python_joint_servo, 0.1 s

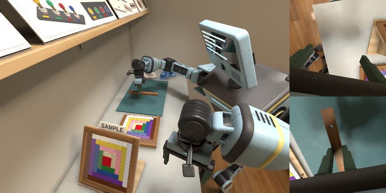R joints 127 77 -76 100 -87 105 56, 472 -484 100, 0 -1 -100, -55 -83 1, 21. L joints 159 31 -106 77 -63 98 80, 580 209 226, 0 0 -100, 60 -80 0, 110. Torso joints 264. Base. Camera 779 404 666, -30 -78 -55, -92 38 -3
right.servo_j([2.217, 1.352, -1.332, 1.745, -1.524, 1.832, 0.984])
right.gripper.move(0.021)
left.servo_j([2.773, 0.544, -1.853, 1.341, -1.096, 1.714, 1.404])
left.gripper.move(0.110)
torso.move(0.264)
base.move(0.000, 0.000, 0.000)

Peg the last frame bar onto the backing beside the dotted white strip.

right.servo_j([2.215, 1.203, -1.329, 1.716, -1.523, 1.827, 1.096])
right.gripper.move(0.015)
left.servo_j([2.775, 0.544, -1.853, 1.341, -1.095, 1.715, 1.405])
